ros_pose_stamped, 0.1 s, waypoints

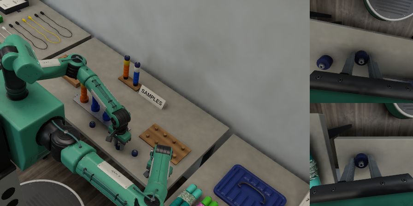R 396 -487 16, 2 0 -100, -17 99 -1, 31. L 409 -222 16, 0 0 -100, 0 100 0, 30. Base. Camera -439 -969 1477, 59 40 -71, 65 -75 12
right_pose: {position: {x: 0.3959, y: -0.4873, z: 0.0164}, orientation: {x: -0.085, y: 0.996, z: -0.002, w: 0.008}}
right_gripper: {position: 0.0307}
left_pose: {position: {x: 0.4086, y: -0.2216, z: 0.0159}, orientation: {x: 0.001, y: -1.000, z: 0.002, w: 0.000}}
left_gripper: {position: 0.0304}
base: {forward: 0.0000, left: 0.0000, turn_left: 0.000}

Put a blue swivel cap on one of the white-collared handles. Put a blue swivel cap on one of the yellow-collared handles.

right_pose: {position: {x: 0.3957, y: -0.4852, z: 0.0344}, orientation: {x: -0.085, y: 0.996, z: -0.001, w: 0.000}}
right_gripper: {position: 0.0228}
left_pose: {position: {x: 0.4087, y: -0.2200, z: 0.0305}, orientation: {x: 0.000, y: -1.000, z: 0.000, w: 0.001}}
left_gripper: {position: 0.0226}
base: {forward: -0.0001, left: 0.0001, turn_left: 0.000}
